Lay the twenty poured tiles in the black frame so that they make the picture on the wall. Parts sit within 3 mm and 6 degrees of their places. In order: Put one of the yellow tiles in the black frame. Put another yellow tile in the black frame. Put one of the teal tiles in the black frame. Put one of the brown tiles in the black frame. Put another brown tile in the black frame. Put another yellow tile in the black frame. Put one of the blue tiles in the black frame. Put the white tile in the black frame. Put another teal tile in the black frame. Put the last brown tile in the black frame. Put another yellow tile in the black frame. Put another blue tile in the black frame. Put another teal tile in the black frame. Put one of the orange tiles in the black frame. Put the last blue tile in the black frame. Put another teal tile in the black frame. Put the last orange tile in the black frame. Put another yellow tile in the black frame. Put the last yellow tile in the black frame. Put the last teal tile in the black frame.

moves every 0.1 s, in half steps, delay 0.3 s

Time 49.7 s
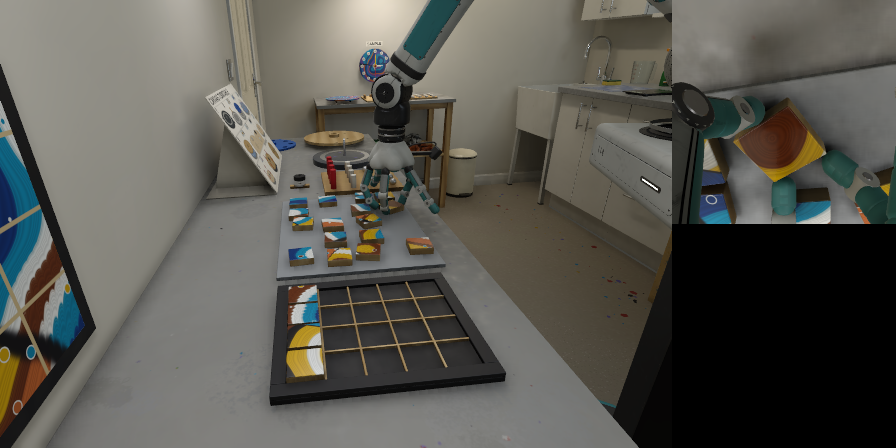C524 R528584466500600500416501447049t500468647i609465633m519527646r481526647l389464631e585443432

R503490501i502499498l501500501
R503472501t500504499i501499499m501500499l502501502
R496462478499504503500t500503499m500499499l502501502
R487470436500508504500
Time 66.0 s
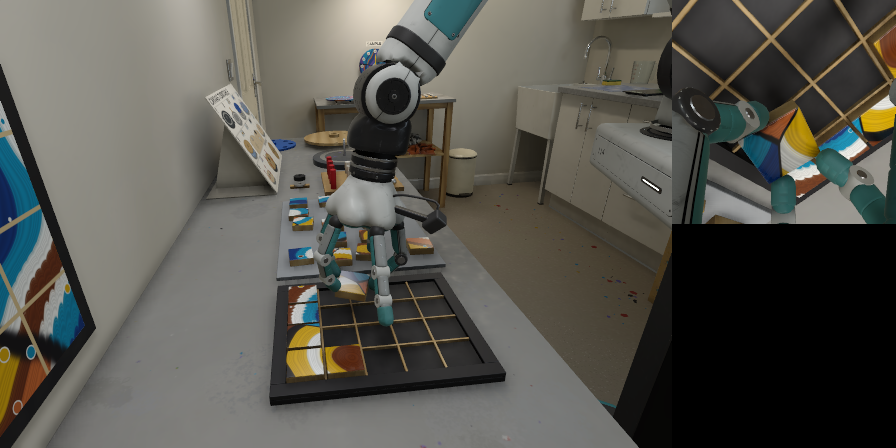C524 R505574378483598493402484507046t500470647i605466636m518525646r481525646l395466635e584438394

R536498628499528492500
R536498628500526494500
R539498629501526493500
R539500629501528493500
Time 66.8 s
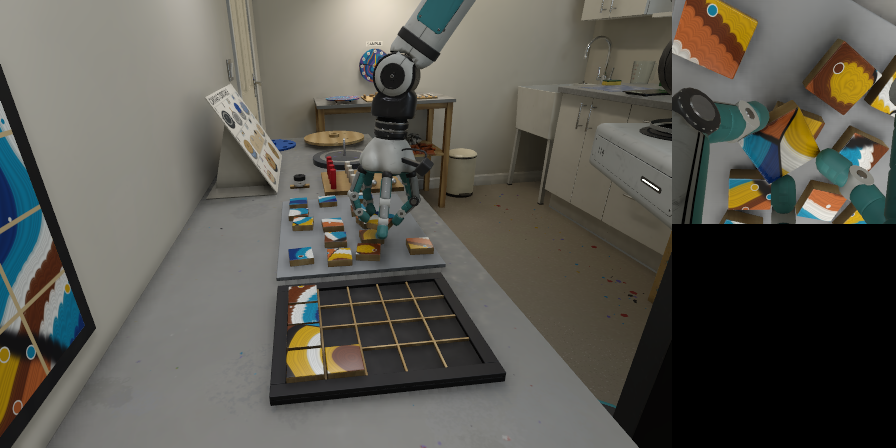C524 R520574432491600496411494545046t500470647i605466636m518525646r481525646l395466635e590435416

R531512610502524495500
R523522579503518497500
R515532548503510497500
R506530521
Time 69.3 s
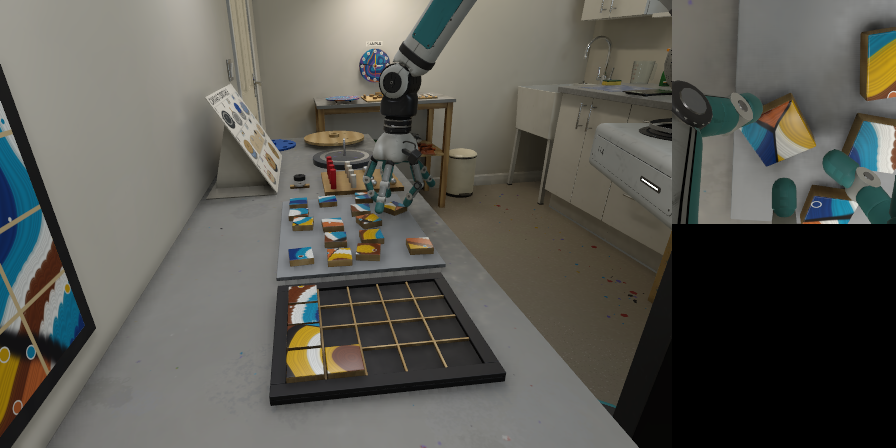C524 R529575464497600499428499569056t500464647i611464631m521529646r479529646l387463629e591438429

R500522500
R502512499
hold
hold
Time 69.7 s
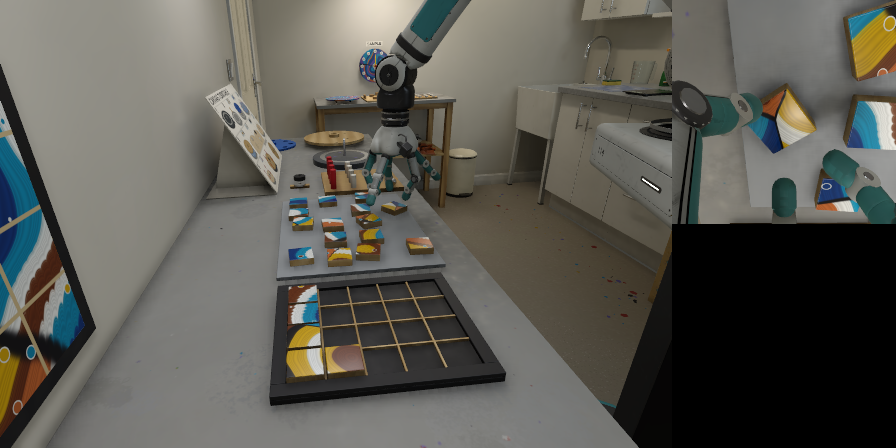C524 R529577464500600500434500575056t500464647i612463629m521529646r479529646l387463629e589439430

hold
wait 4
R503502501
R503506503500502500500
R504510505500504500500
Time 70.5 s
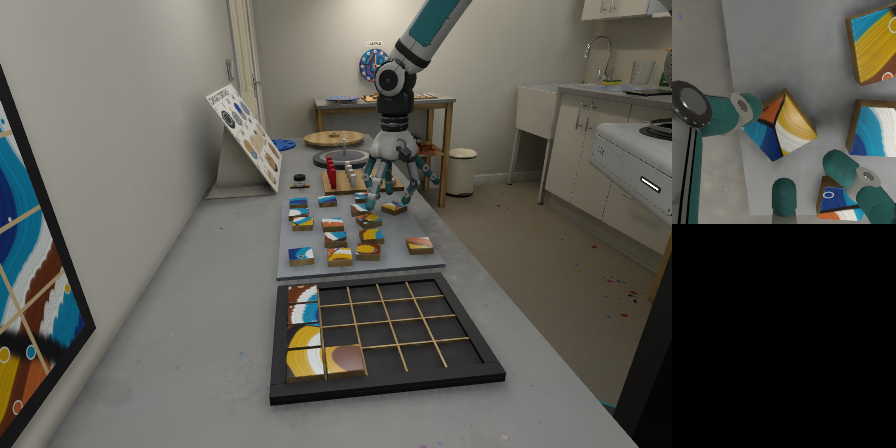C524 R529578464500600500434500575056t500464647i612463629m521529646r479529646l387463629e588440430

R503514503
R503518501
R503520501
R503516501
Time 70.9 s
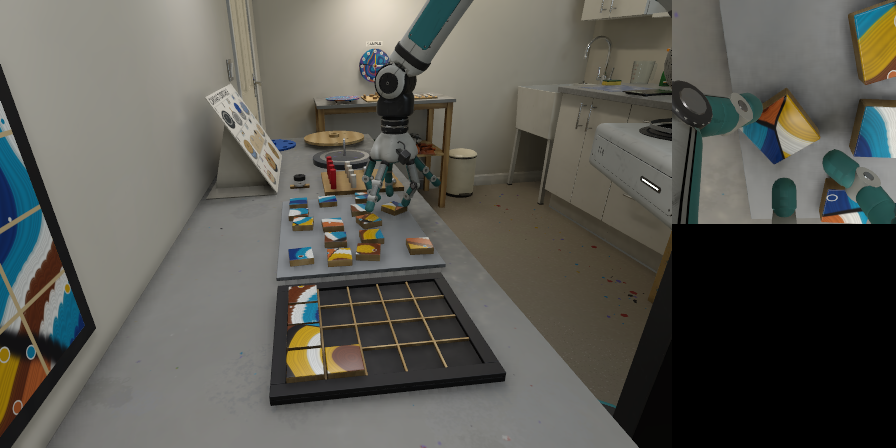C524 R529581465500600500436500577056t500464647i612463629m521529646r479529646l387463629e587441431

R503510501
R502504499
hold
hold
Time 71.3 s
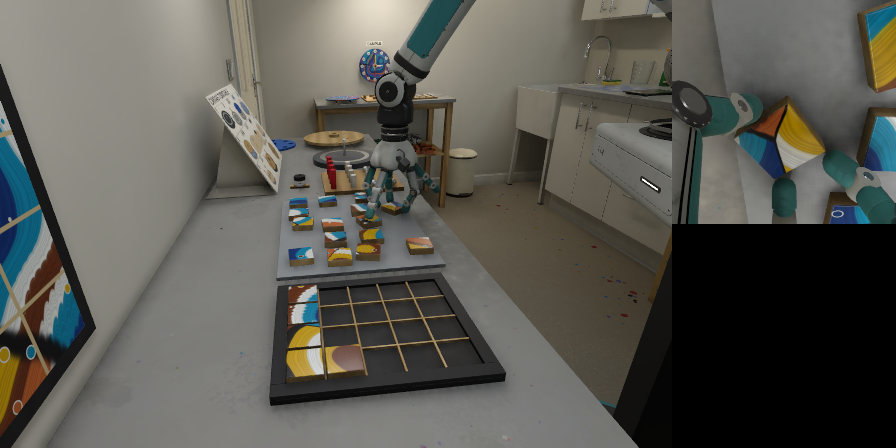C524 R529584465500600500436500576056t500464647i612463629m521529646r479529646l387463629e586443432

hold
Rt500505499m498498500r501498500
Rt500506499m497497500r502497500
Rt500506500r502497501
Rt500505500m497496500r502497500
Rt500501500m500499500r499500500
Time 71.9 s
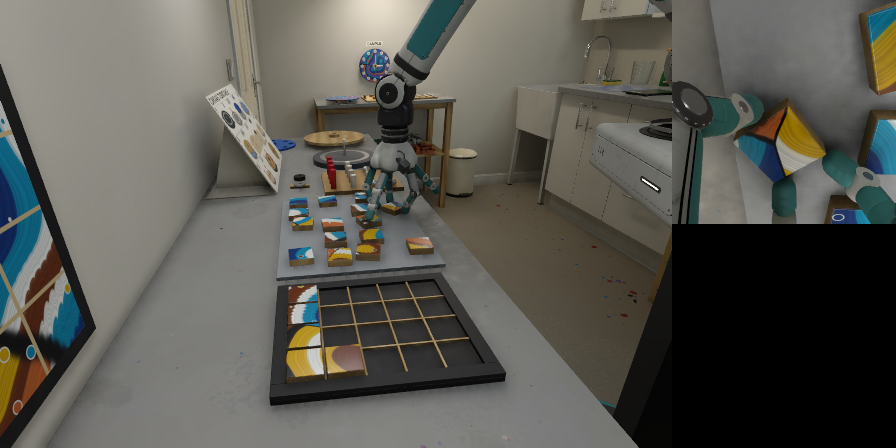C524 R529584465500600500436500576051t500468647i612463629m520528646r480527646l387463629e585443432

Rt500502498i498501502m500498499r501499499l501501501
R503488501i496501504l502501502
R503470501t500504499i495502504m499497499r502497499l503501503
R497462475501494502500l503501503
R485472435499484503500
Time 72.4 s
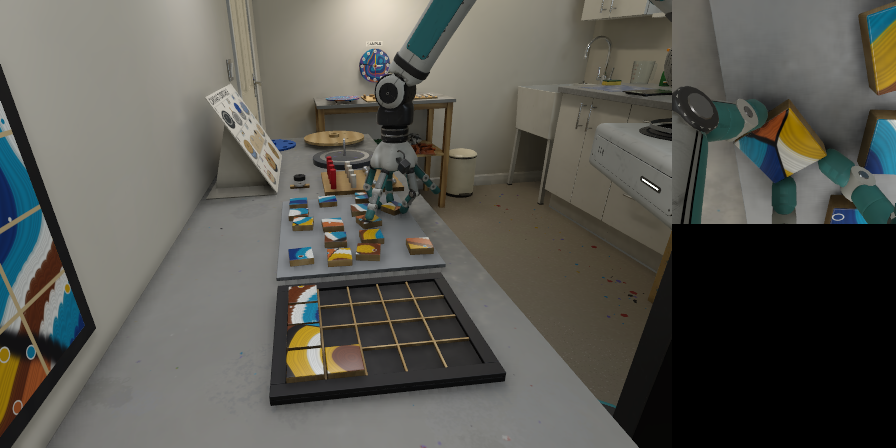C524 R529583465500600500436500576049t500469646i611464631m519527646r481527646l388464630e586442432

R473484399498476505500t500503499i498500501m498498500r500498500
R468490382497470508500
R466492376497468508500
R467494373499468507500
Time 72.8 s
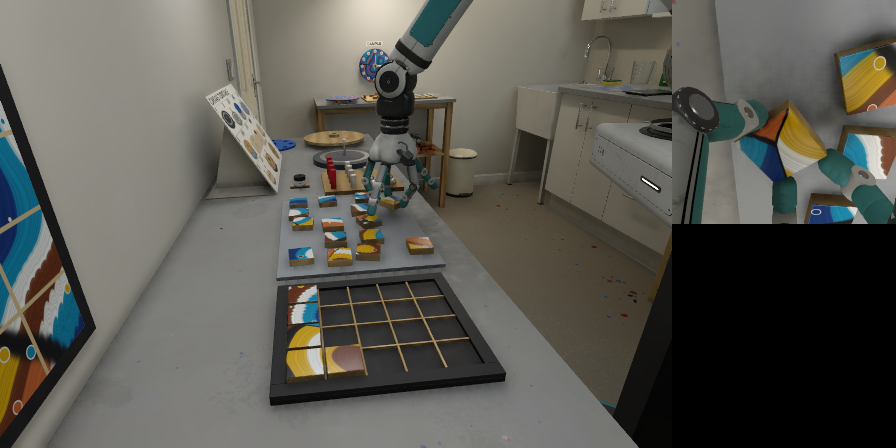C524 R526578453498600499428499570048t500469647i607466634m519526647r481527646l391465633e588438425

R467496373499468507500
R467496373497468508500
R466496376497468510500
R465496376499468509500
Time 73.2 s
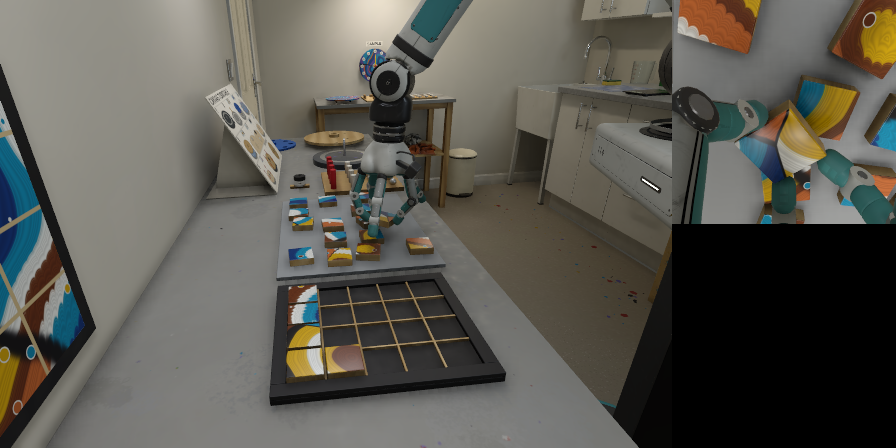C524 R518577426493600498414495551048t500470647i606465634m518527647r481527647l391465633e587436413

R465496376499468509500
R467496375499468509500
R467498375499468509500
R466498376499468509500
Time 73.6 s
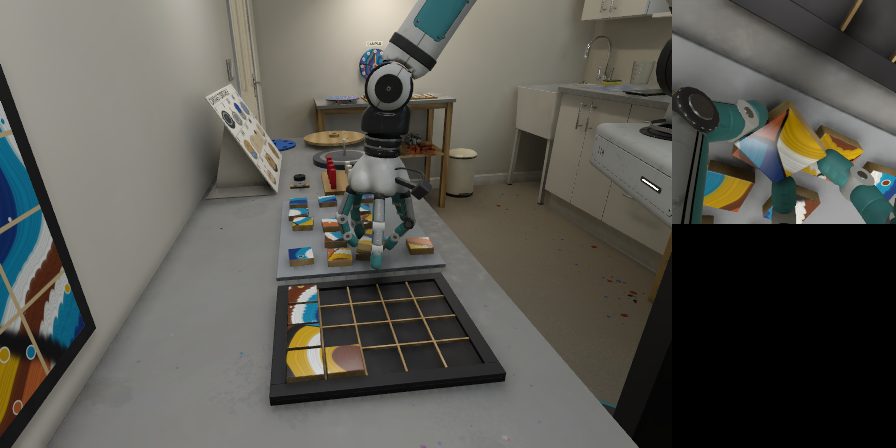C524 R510576399488599496405490529048t500470647i606465634m518527647r481527647l391465633e584437402

R467498380499470509500
R470498387499472509500m500497499r502498499
R474498403501476508500
R480500424500480506500
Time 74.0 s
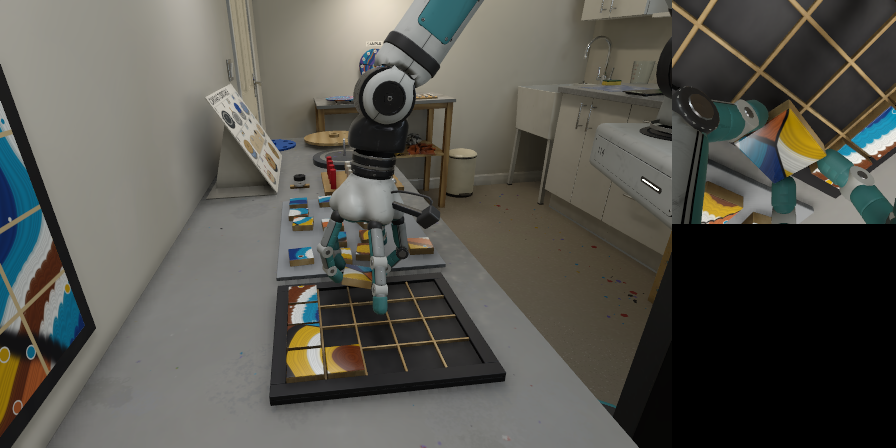C524 R503576372484598493401484507048t500470647i606465634m518527647r481527647l391465633e581440391

R489504451500486504500
R496508478
R500508496499498503500
hold
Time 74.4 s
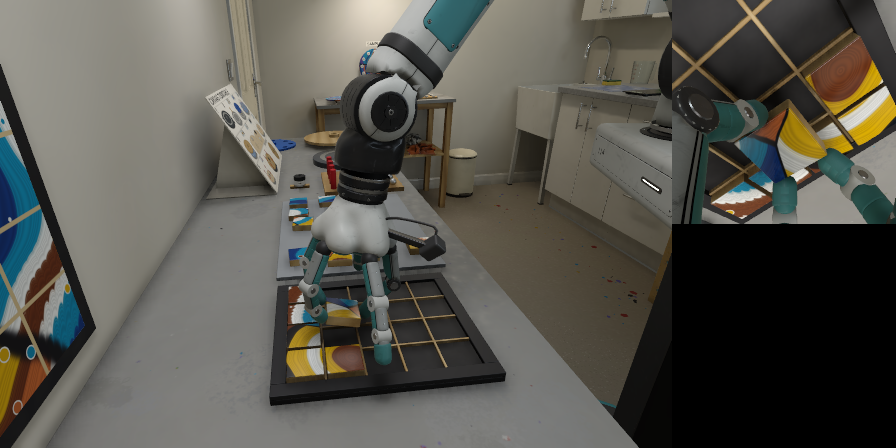C524 R498577355481598492402480492048t500469647i606465634m519526647r481527646l391465633e579444383

R503498501
Rr500497499
hold
R503502503
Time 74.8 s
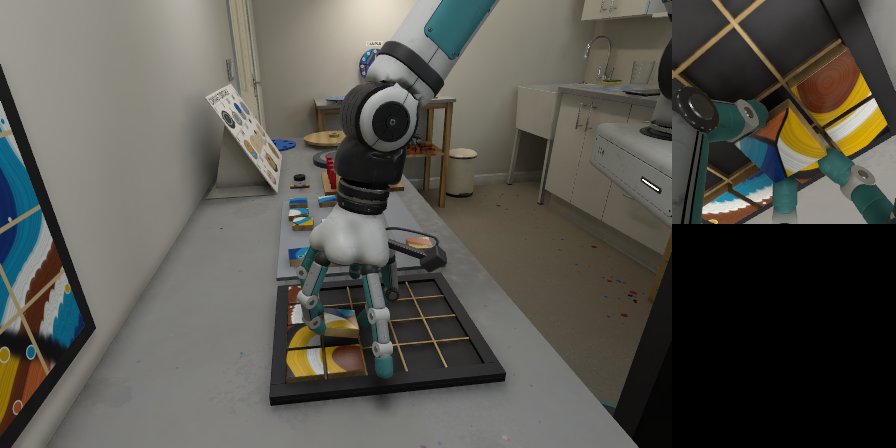C524 R497578354480598491403479491048t500469647i606465634m519526647r481527646l391465633e578445383

R503510503497500503500
R503516503
R503514501499500503500
R503508501
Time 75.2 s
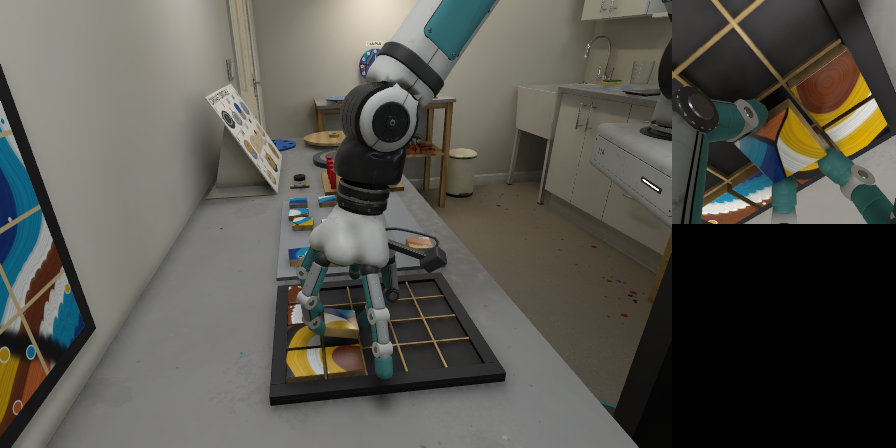C524 R498580354479597490403478491048t500469647i606465634m519526647r481526646l391465633e578445383

R503504501
R503502503
R504500505
R507498506
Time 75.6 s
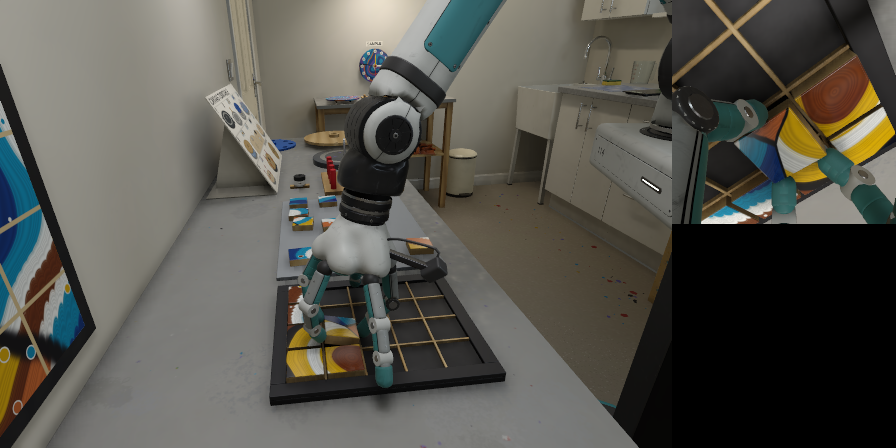C524 R498582354478597490403477491048t500469647i606465634m519526647r481526646l391465633e577446382

hold
hold
hold
Rt500502500m499499500r500499500
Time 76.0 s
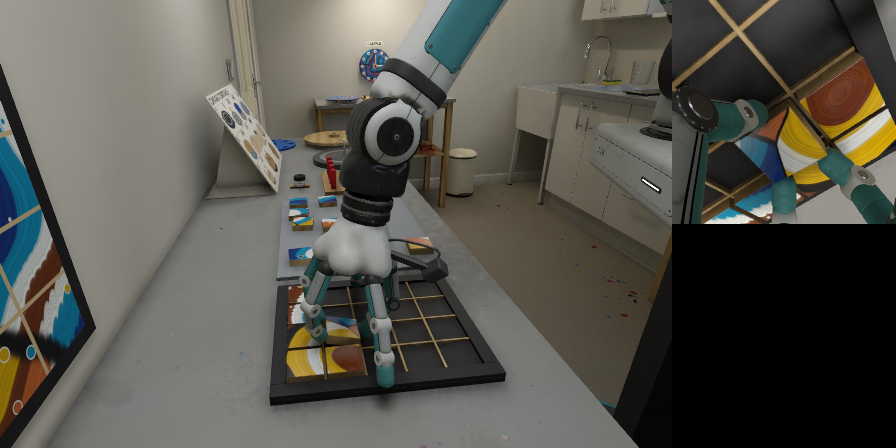C524 R498582355478597490403477491048t500469647i606465634m519526647r481526646l391465633e577446383

Rt500499500m500499500r500499500
Rm500501500r499500500
Rm501501500r499501500
Rt500499500
Rt500498500m501501500r499501500
